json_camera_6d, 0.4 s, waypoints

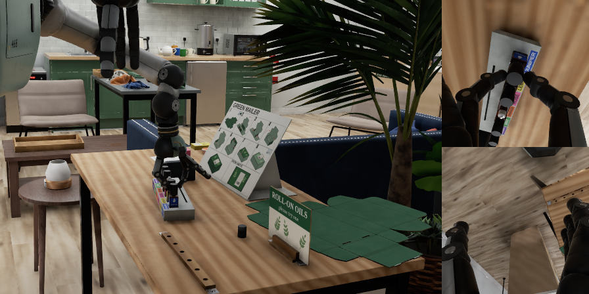R -165 -131 846, -4 97 22, -5 -22 97, 126, tips 0 -75 145, 23 74 147, 0 74 147, -23 74 147. L -138 106 1585, 7 96 27, -91 17 -37, 21, tips 0 20 146, 23 -101 131, 0 -19 148, -23 -103 129. Base. Camera 566, 3 -97 -22
{"right": {"position": [-0.165, -0.131, 0.846], "rotation": [-0.998, -0.026, -0.055, -0.048, -0.224, 0.973], "gripper": 0.126, "thumb": [0.000, -0.075, 0.145], "index": [0.023, 0.074, 0.147], "middle": [0.000, 0.074, 0.147], "ring": [-0.023, 0.074, 0.147]}, "left": {"position": [-0.138, 0.106, 1.585], "rotation": [0.399, 0.220, -0.890, -0.915, 0.167, -0.368], "gripper": 0.021, "thumb": [0.000, 0.020, 0.146], "index": [0.023, -0.101, 0.131], "middle": [0.000, -0.019, 0.148], "ring": [-0.023, -0.103, 0.129]}, "base": [0.000, 0.000, 0.000]}

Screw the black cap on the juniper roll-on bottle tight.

{"right": {"position": [-0.165, -0.131, 0.846], "rotation": [-0.998, -0.025, -0.055, -0.048, -0.225, 0.973], "gripper": 0.126, "thumb": [0.000, -0.075, 0.145], "index": [0.023, 0.074, 0.147], "middle": [0.000, 0.074, 0.147], "ring": [-0.023, 0.074, 0.147]}, "left": {"position": [-0.138, 0.107, 1.587], "rotation": [-0.464, 0.185, -0.866, -0.884, -0.030, 0.467], "gripper": 0.002, "thumb": [0.000, 0.004, 0.138], "index": [0.023, -0.092, 0.138], "middle": [0.000, 0.009, 0.134], "ring": [-0.023, -0.093, 0.137]}, "base": [0.000, 0.000, 0.000]}
